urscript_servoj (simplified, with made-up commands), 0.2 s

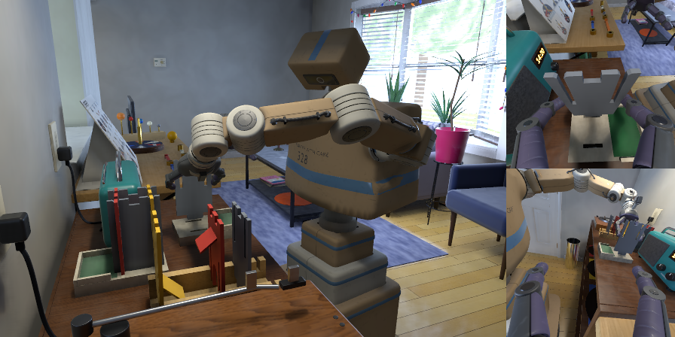R joints 5 68 19 140 -43 29 161, 315 -177 125, 22 95 -22, 97 -19 17, 126, tips 0 -74 146, 0 74 147. L joints 119 15 -130 54 5 68 -174, 535 44 120, -13 -78 -61, -99 17 0, 84, tips 0 54 146, 0 -46 147. Torso joints 297. Base. Camera 826 830 372, -49 -83 -25, -86 51 0
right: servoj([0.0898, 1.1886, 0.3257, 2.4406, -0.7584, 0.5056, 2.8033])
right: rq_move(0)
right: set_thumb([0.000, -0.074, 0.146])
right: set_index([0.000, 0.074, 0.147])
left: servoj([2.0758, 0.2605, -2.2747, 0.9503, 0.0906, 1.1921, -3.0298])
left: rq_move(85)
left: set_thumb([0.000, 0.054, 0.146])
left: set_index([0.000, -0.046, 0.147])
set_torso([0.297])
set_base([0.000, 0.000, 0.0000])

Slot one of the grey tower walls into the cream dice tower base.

left: servoj([2.0641, 0.2529, -2.2756, 0.9300, 0.0957, 1.1999, -3.0298])
left: rq_move(115)
left: set_thumb([0.000, 0.036, 0.146])
left: set_index([0.000, -0.021, 0.144])
set_base([0.000, 0.000, 0.0002])
